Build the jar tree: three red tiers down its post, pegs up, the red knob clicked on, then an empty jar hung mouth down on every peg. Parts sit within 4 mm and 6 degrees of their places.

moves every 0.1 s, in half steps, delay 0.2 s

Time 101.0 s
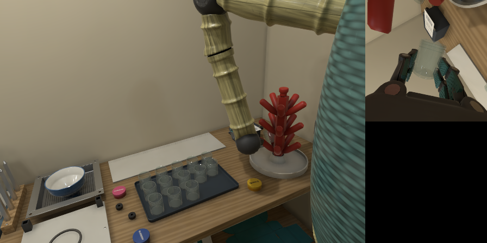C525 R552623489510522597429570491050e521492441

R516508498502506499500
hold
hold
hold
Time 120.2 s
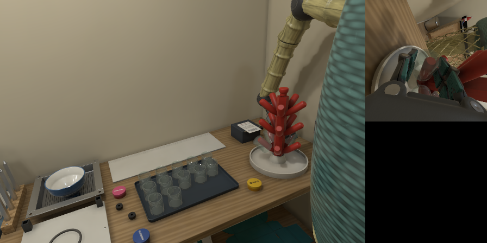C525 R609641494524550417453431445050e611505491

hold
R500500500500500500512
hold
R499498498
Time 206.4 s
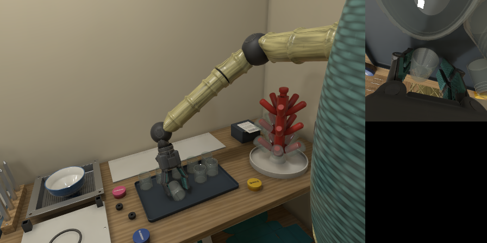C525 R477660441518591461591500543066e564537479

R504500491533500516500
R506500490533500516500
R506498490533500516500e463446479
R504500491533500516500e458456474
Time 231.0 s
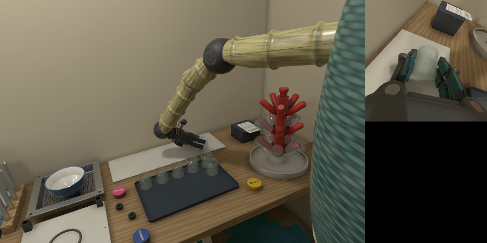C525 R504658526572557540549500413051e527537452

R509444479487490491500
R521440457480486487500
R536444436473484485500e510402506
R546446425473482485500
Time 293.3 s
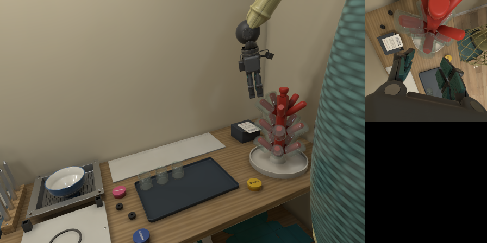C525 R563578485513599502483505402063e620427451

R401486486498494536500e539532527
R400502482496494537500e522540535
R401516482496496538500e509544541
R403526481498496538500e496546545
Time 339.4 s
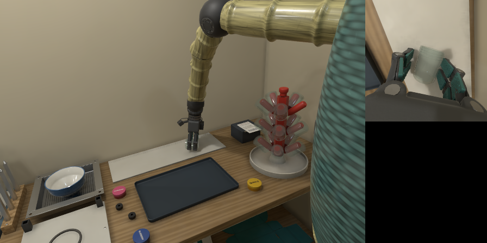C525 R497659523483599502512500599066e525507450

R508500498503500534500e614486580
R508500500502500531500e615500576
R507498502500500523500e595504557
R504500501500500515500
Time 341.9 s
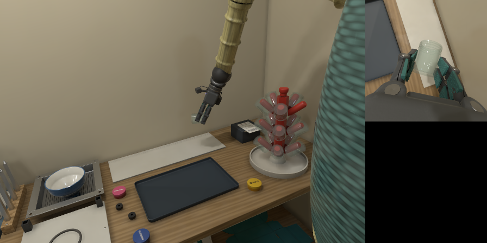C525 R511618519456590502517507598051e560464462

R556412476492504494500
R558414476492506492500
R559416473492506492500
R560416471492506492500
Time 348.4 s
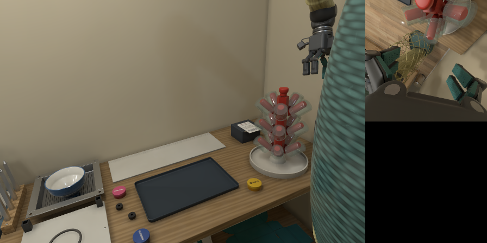C525 R619566468488591460583531546112e565427432

hold
hold
hold
hold
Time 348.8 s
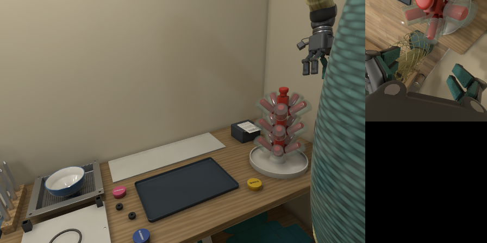C525 R619566468488591460583531546112e565427432

hold
hold
hold
hold
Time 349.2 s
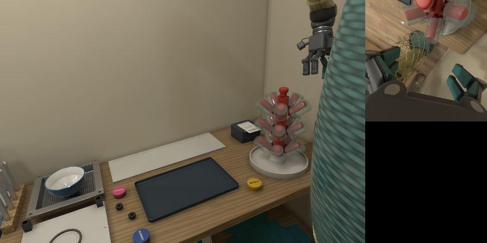C525 R619566468488591460583531546112e565427432

hold
hold
hold
hold
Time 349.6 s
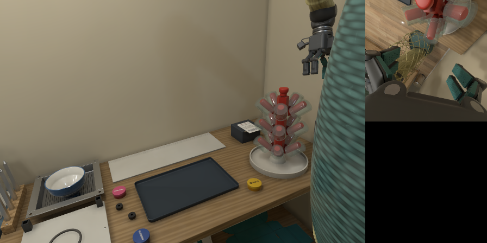C525 R619566468488591460583531546112e565427432

done
